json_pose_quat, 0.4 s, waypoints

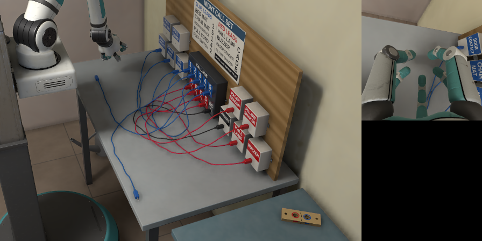R 438 368 131, 39 60 -70, 69 -70 -21, 50, tips 0 -33 147, 31 -10 146, 19 27 146, -19 27 146, -32 -11 146. Base. Camera -97 -1507 1201, 35 72 -60, 92 -40 5
{"arm": {"position": [0.438, 0.368, 0.131], "rotation": [0.232, -0.867, -0.313, -0.310], "gripper": 0.050, "thumb": [0.000, -0.033, 0.147], "index": [0.031, -0.010, 0.146], "middle": [0.019, 0.027, 0.146], "ring": [-0.019, 0.027, 0.146], "little": [-0.032, -0.011, 0.146]}, "base": [0.000, 0.000, 0.000]}

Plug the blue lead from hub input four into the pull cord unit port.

{"arm": {"position": [0.357, 0.336, 0.116], "rotation": [0.295, -0.776, -0.502, -0.240], "ring": [-0.018, 0.027, 0.146], "little": [-0.032, -0.010, 0.146]}}
